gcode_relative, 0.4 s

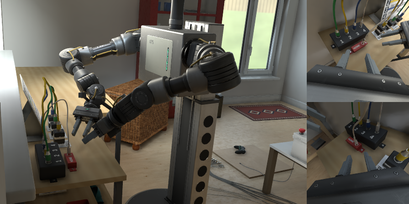R 522 64 76, 58 58 -57, 70 -71 0, 37. L 544 238 130, 44 -59 -68, -80 -60 0, 46. Base. Camera 950 1274 601, -51 -81 -29, -85 52 7

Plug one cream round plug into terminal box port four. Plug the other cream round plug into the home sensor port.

T1 G91 G1 X-52.2 Y-46.8 Z41.3 A-4.3 B4.7 C-5.8 S42.9
